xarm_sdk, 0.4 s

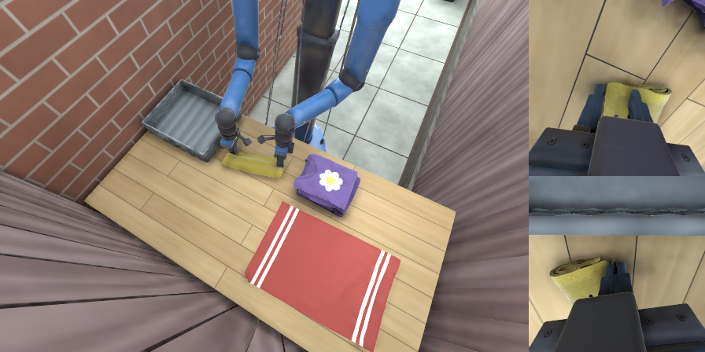R 439 -114 16, 3 0 -100, -98 -18 -3, 3. L 381 99 20, 15 4 -99, 95 28 15, 37. Base. Camera 846 314 977, -35 -23 -91, -50 87 -3
right.set_servo_cartesian([439.0, -114.1, 15.7, -178.1, -0.1, -79.6])
right.set_gripper_position(28)
left.set_servo_cartesian([381.5, 98.6, 20.3, 171.3, 0.1, 106.3])
left.set_gripper_position(335)
base.move(0.0, 0.0, 0.0)

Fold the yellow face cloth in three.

right.set_servo_cartesian([438.9, -114.2, 13.4, -178.2, -0.1, -79.6])
right.set_gripper_position(51)
left.set_servo_cartesian([381.9, 98.7, 17.6, 171.4, 0.1, 106.2])
